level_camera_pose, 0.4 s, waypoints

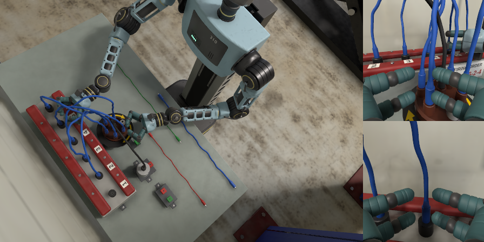R -297 1087 358, -67 3 -74, -74 0 68, 20, tips 18 -18 109, 19 18 109, -19 18 109, -19 -19 109. L -46 1117 334, -94 2 -33, -33 0 94, 20, tips 19 18 109, 19 -18 109, -19 -18 109, -19 18 109. Base. Camera 1263, 16 93 32, 98 -17 0
R426772339433503426426500568020t500500500i500500500m500500500r500500500 L488779334406502467467500594020t500500500i500500500m500500500r500500500 B500500500

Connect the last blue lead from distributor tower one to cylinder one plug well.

R457769356478511403402501522021t500499500 L502794330406531486492520598020
